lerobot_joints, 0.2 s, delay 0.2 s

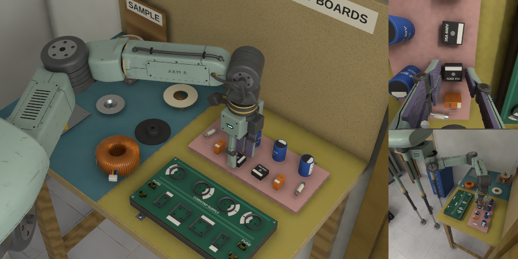R joints -22 94 85 97 -95 -94 26, 696 -236 39, 0 0 -100, -98 20 0, 38. Torso joints 605. Base. Camera -123 -556 1008, 62 33 -71, 47 -88 0
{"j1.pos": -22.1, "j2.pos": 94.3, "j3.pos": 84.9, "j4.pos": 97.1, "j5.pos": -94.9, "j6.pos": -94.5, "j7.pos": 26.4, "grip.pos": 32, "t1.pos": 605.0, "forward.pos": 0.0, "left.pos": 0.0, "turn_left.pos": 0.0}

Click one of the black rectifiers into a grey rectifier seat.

{"j1.pos": -22.2, "j2.pos": 94.2, "j3.pos": 85.0, "j4.pos": 97.3, "j5.pos": -94.7, "j6.pos": -94.4, "j7.pos": 26.4, "grip.pos": 1, "t1.pos": 605.1, "forward.pos": 0.0, "left.pos": 0.2, "turn_left.pos": 0.0}
